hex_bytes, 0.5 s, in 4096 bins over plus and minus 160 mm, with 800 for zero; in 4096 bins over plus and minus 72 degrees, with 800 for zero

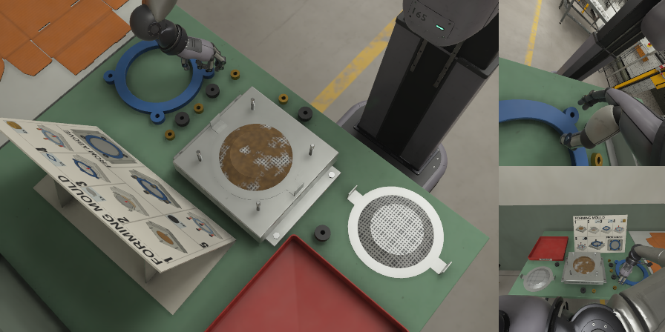R -140 956 665, -6 100 1, 100 6 7, 57, tips 13 4 104, 20 74 105, 5 74 105, -8 34 53. Base. Camera 991, -3 92 39, 100 3 0

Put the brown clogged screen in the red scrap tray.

4DE8875B87D58099F253D8008008008008008008008008008017FD80E800800800
